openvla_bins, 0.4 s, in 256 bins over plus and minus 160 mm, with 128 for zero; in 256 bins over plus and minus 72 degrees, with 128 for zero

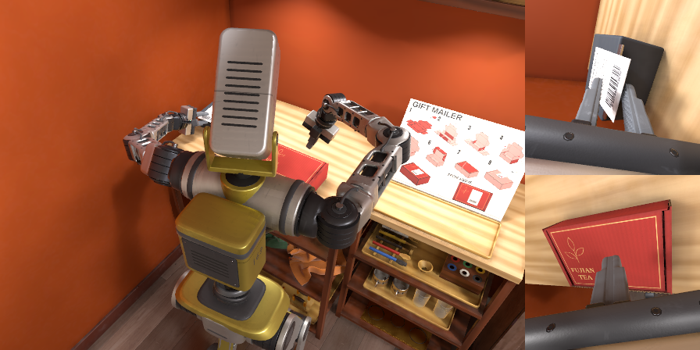R 169 -107 1411, -27 56 78, 78 61 -17, 0. L -243 -241 1685, 62 -20 76, -18 91 39, 25. Base. Camera 1036, -2 -74 -67

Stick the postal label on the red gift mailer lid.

128 128 128 128 128 128 0 128 128 128 128 128 128 1 128 128 128
